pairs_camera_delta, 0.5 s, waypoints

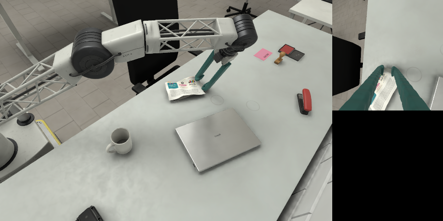R 205 -161 1071, -15 28 95, 55 82 -16, 38. Camera 1535, 4 -61 -79

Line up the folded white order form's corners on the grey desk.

position x=-4 y=-3 z=+6 rotation rx=-5.3 ry=+3.8 rz=-0.7 grip=+7
